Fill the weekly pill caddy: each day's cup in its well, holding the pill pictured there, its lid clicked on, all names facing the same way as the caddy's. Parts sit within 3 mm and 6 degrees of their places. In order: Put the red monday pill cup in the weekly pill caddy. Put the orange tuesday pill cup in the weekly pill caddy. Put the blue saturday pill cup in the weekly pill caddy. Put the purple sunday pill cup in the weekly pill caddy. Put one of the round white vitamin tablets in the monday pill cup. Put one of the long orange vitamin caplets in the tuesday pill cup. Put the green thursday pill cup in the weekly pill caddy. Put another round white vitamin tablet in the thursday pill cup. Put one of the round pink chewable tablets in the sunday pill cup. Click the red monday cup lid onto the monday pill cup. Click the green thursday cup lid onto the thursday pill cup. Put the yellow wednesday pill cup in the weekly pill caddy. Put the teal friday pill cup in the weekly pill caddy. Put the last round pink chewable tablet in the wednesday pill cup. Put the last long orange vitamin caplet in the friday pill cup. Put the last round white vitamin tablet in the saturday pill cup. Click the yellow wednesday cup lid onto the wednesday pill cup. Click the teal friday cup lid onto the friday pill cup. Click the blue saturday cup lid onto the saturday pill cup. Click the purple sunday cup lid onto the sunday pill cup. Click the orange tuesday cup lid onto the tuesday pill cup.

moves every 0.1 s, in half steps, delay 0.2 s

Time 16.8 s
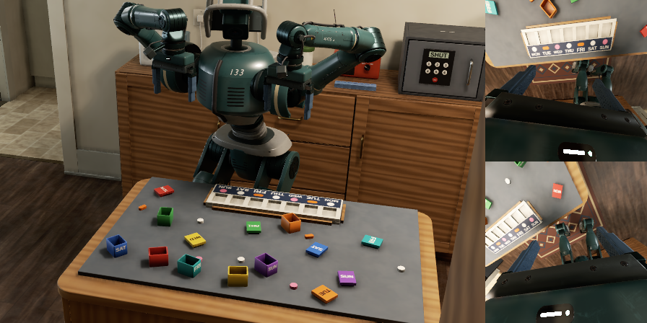C525 R457651687500600501414500551110e417610749 L536652660500600501414500551110e595613703

hold
B501499496
B505496484
B511493468
B516489454
B519486443
B520484436
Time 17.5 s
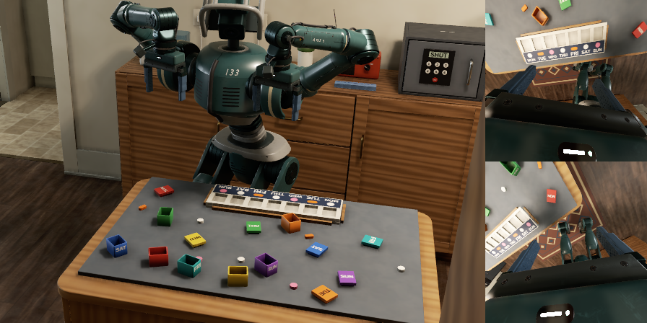C525 R445651690500600501419500558110e410610755 L521652655500600501419500558110e583613694

B522483431
B522483430
B521484433
B519486441
B516488451
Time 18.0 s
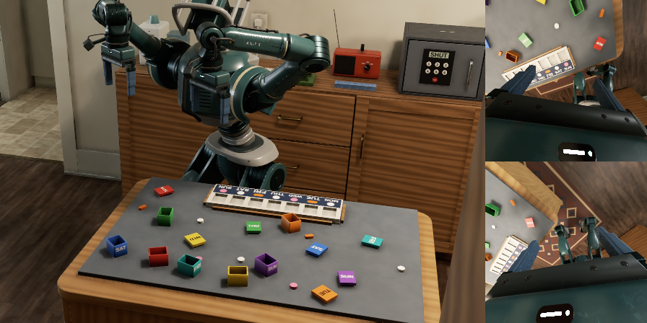C525 R410651703501600500436500577110e393610774 L475652650501600501436500577110e545613672

B511492466
B506496482
hold
hold
hold
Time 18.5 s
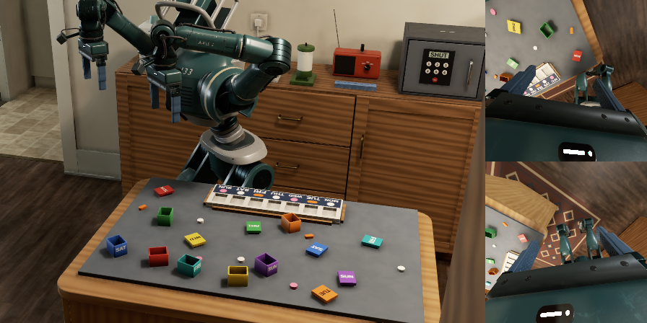C525 R396651711501600500445500584110e387610784 L454652652501600500445500584110e526613665

hold
hold
L500506500
L501514497
L501526487500494500500
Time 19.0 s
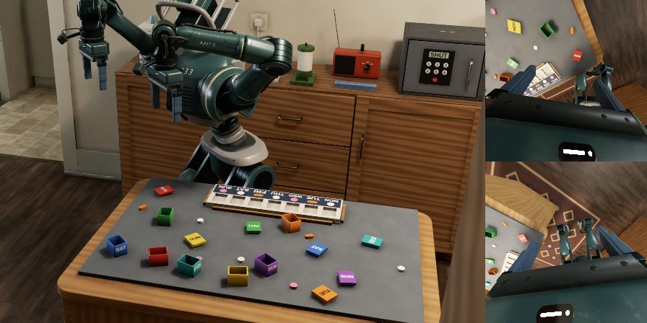C525 R396651711501600500445500583110e387610784 L455652652500600500445500584110e527613665

L501536471500486500460
L501546445500474500460
L502554421500464500460
L500562402500456500461
L501568393500452500500
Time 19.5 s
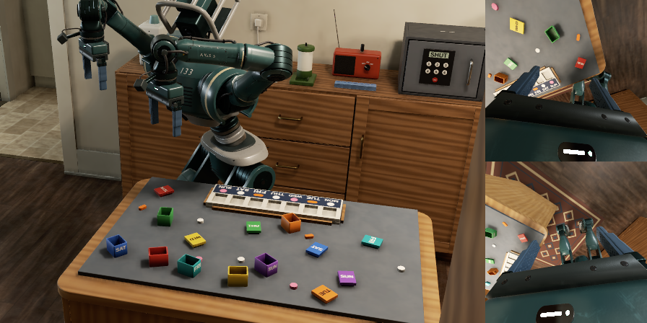C525 R396651711501600500445500583110e387610784 L455663640501600501431500572088e526617662

L503572388500448500500
L503572388498448501500
L501574389498450501500
L501576387498450501500
L501572389498450501500
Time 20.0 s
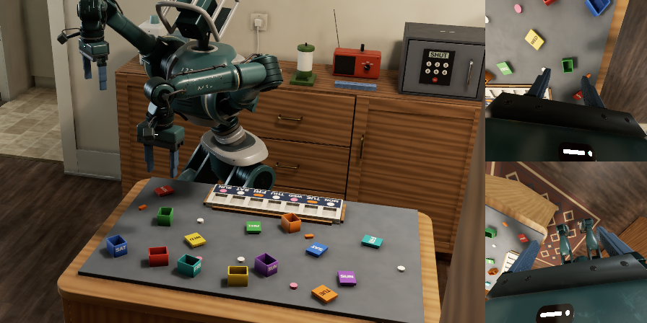C525 R396651711501600500445500583110e387610784 L456683611501600501405500533058e516623654

L502568391498450501500
L501564398500452500500
L498558412500460500500
L497550436498470501500
L497540462498482501500
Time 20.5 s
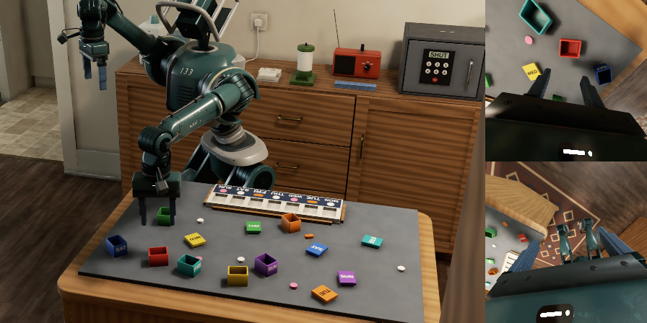C525 R396651711501600500445500583110e387610784 L457701583501600502401502488058e494636646

L497528482
L495518493
L497508499
hold
hold
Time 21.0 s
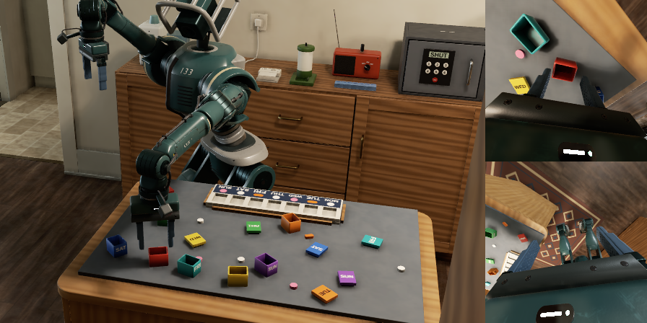C525 R396651711501600500445500583110e387610784 L457708578501600501402501481058e488644644

hold
L504510500
L509520501
L506526500
L502526499e489502500
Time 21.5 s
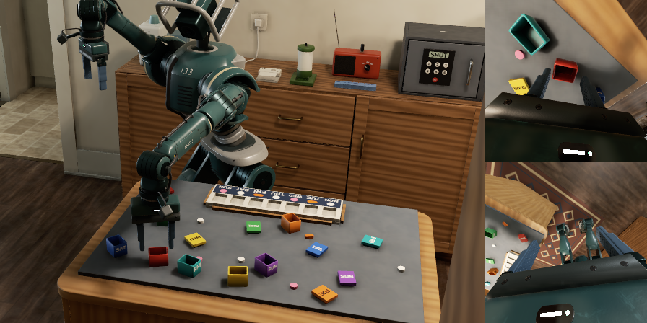C525 R396651711501600500445500583110e387610784 L458710578501600501402501481058e489644644

L500522500e486498502
L498514501e486496504
hold
hold
hold
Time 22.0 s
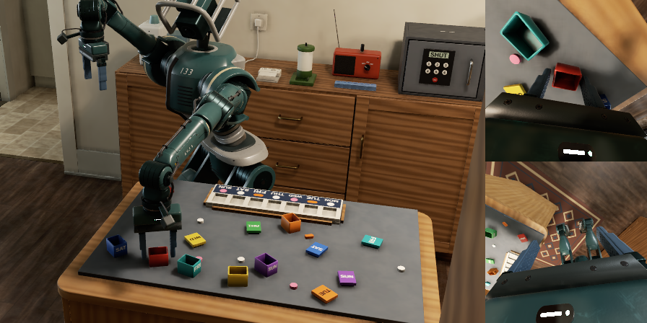C525 R396651711501600500445500583110e387610784 L458715578501600501402501481058e487644645

L500500500500500500484
hold
hold
hold
hold
hold
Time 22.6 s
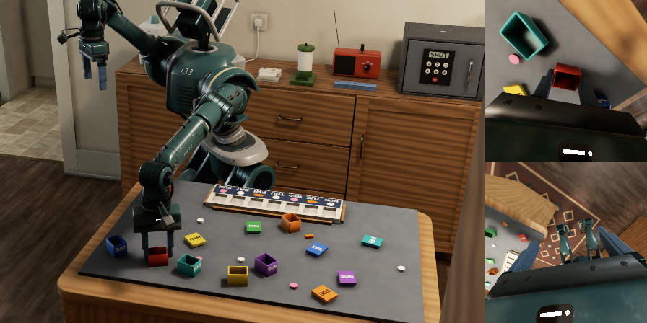C525 R396651711501600500445500583110e387610784 L458715578501600501402501481045e487644645

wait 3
L500486500
L503472501
L514454507500506500500e529472503
L530444516500514500500
L555448529500526500500
L576460542500538500500e603442524
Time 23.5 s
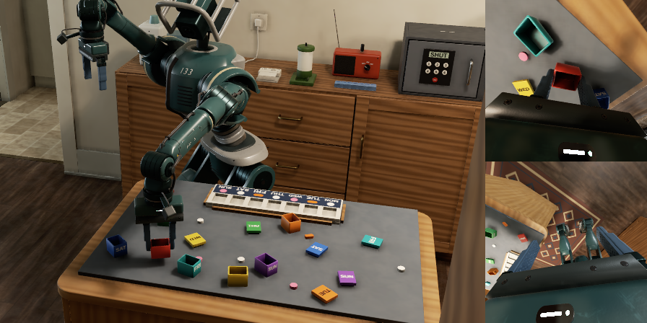C525 R396651711501600500445500583110e387610784 L461706579501600501401501486045e493638645

L587478548500544500500
L590492549500546500500
L590500549502546499500e602486536
L587502548501544497500e584482541
L589498547499544498500e580484547
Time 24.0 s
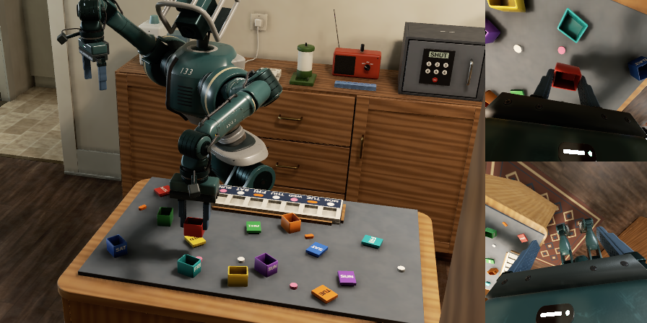C525 R396651711501600500445500583110e387610784 L483701592500600500403500525045e523629653

L595500551501548497500e579484554
L600502553501550497500e571478561
L606500556501552497500e563474569
L612498560502554499500e560474577
L615498563502554499500
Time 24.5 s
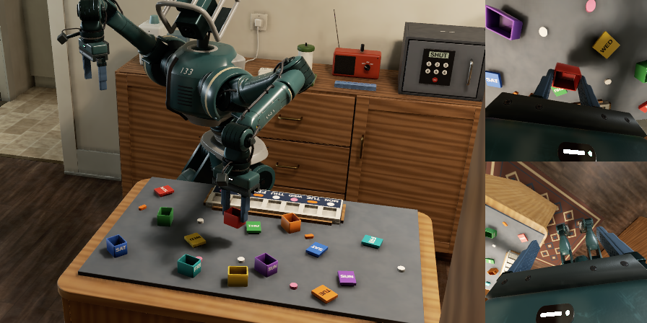C525 R396651711501600500445500583110e387610784 L509701606500600500425500566045e544624669

L614500561499554498500
L615500563499556498500
L612498561502556499500e545500581
L615500563502558499500e540504581
L613506563501558497500
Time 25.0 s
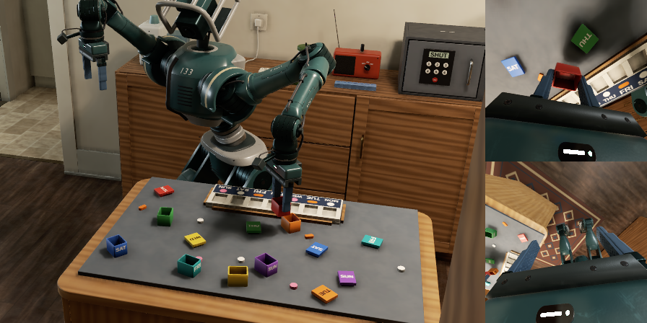C525 R396651711501600500445500583110e387610784 L539701622500600500469500595045e559622691

L604516556501552497500
L592528550501546497500
L570530538499536498500
L547526524500524500500e521538530
L524516512502512499500e520542518
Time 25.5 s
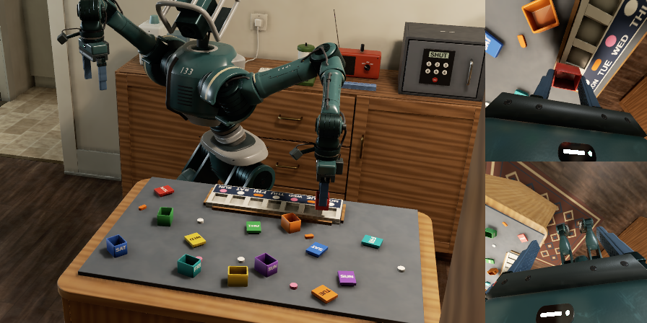C525 R396651711501600500445500583110e387610784 L565706637500600500514500599045e568628708

hold
L502500499
L500500500
hold
hold
L500500500498502501500
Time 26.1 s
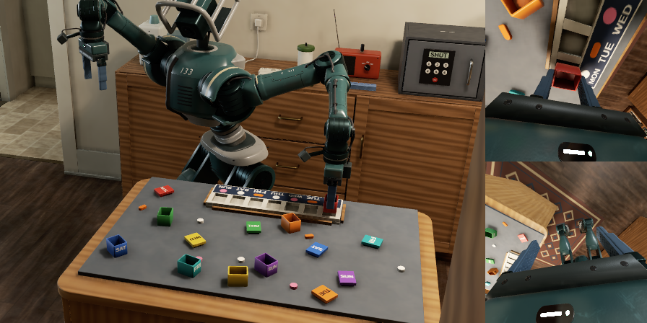C525 R396651711501600500445500583110e387610784 L568708638501600501520499598045e571633710

L497502499497502499500
L496506500499502498500e503508503
L498508501
L498510501
L500512500
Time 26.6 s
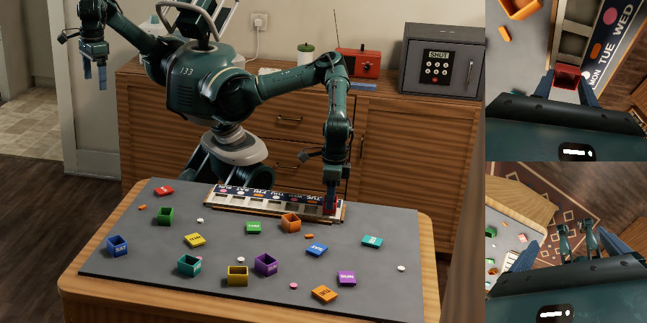C525 R396651711501600500445500583110e387610784 L568710639501600500521499598045e571635711

L500512500
L500510500
L500508500
hold
L500502500
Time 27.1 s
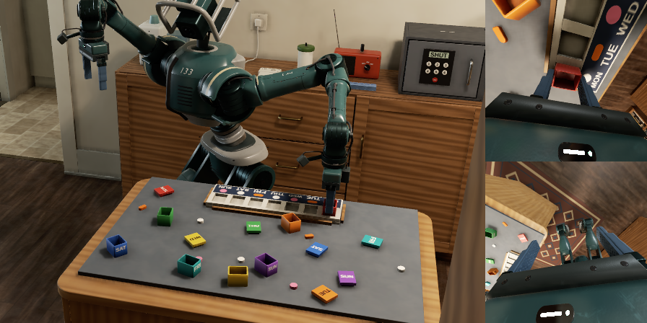C525 R396651711501600500445500583110e387610784 L568712639501600500521499598045e571636710

hold
hold
L499500498500500500510
L500500500500500500509
hold
hold
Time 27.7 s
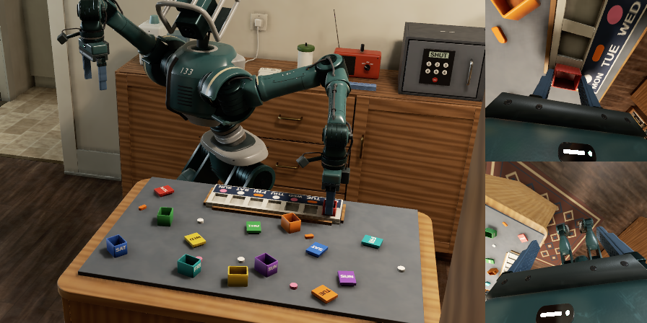C525 R396651711501600500445500583110e387610784 L568713638501600500521499598054e571636710

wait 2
L500486500
L497474499e501500508
L498468501e518552516
L500468500e524582516
L493478494500492500500e513556501
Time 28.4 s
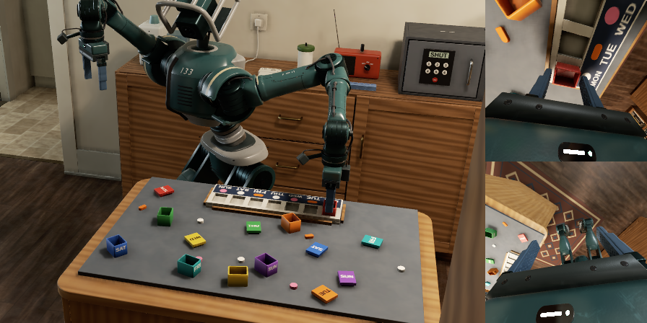C525 R396651711501600500445500583110e387610784 L567709638502600500521499598054e573640712

L477490486500484500504
L450496469500466500500
L424500454500448500500
L410506444500438500500
L406510442500434500500
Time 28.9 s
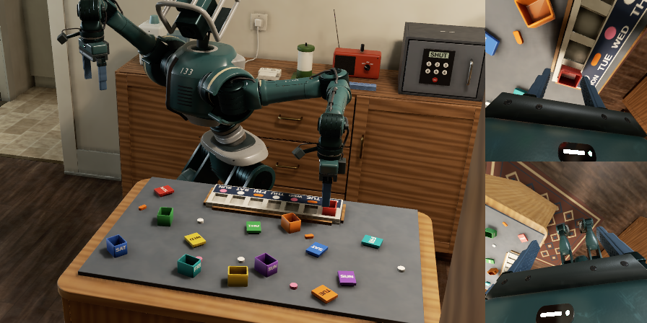C525 R396651711501600500445500583110e387610784 L560705634502600500502500600058e573645705

L427512455500446500500
L450512469498464501500
L476508484498482501500
L491504495
hold
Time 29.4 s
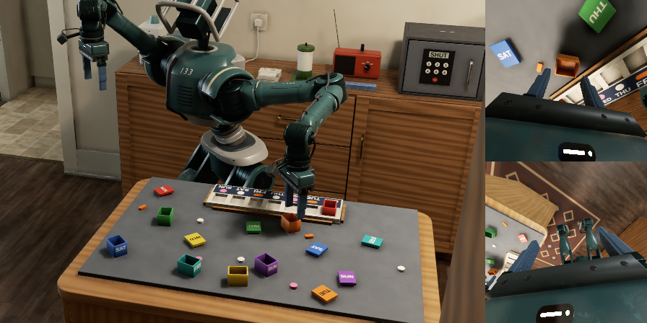C525 R396651711501600500445500583110e387610784 L541707622502600500457500590058e569644691

L500500500501500502500
hold
L500500500500500500500
L500508500
L501518502502500499500
